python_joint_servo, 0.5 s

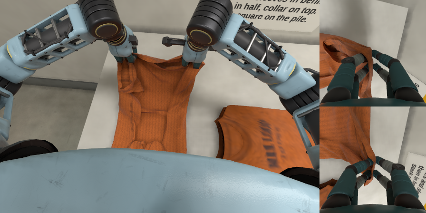R joints 60 25 -61 116 44 -107 69, 480 -59 1001, 42 0 -91, 91 0 42, 0, tips 18 -1 130, 19 10 132, -19 6 132, -19 -10 133. L joints 60 46 -59 124 53 -99 -115, 479 151 1001, 43 0 -90, 90 0 43, 0, tips 19 2 131, 19 -9 133, -19 -8 134, -19 7 133. Torso joints 715. Base. Head 6 66. Camera 116 7 1391, 40 4 -92, 10 -99 0
right.servo_j([1.046, 0.443, -1.056, 2.018, 0.776, -1.870, 1.213])
right.gripper.move(0.000)
right.move_thumb(0.018, -0.001, 0.130)
right.move_index(0.019, 0.010, 0.132)
right.move_middle(-0.019, 0.006, 0.132)
right.move_ring(-0.019, -0.010, 0.133)
left.servo_j([1.045, 0.797, -1.022, 2.171, 0.922, -1.724, -2.002])
left.gripper.move(0.000)
left.move_thumb(0.019, 0.002, 0.131)
left.move_index(0.019, -0.009, 0.133)
left.move_middle(-0.019, -0.008, 0.134)
left.move_ring(-0.019, 0.007, 0.133)
torso.move(0.715)
base.move(0.000, 0.000, 0.000)
head.move(0.101, 1.151)

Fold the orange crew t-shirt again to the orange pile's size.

right.servo_j([1.047, 0.442, -1.056, 2.010, 0.777, -1.866, 1.208])
right.move_thumb(0.018, 0.019, 0.117)
right.move_index(0.019, -0.024, 0.110)
right.move_middle(-0.019, -0.028, 0.109)
right.move_ring(-0.019, 0.025, 0.110)
left.servo_j([1.045, 0.793, -1.023, 2.163, 0.922, -1.722, -2.006])
left.move_thumb(0.019, -0.020, 0.118)
left.move_index(0.019, 0.027, 0.110)
left.move_middle(-0.019, 0.029, 0.109)
left.move_ring(-0.019, -0.028, 0.108)
base.move(0.006, -0.001, 0.000)
head.move(0.101, 1.150)
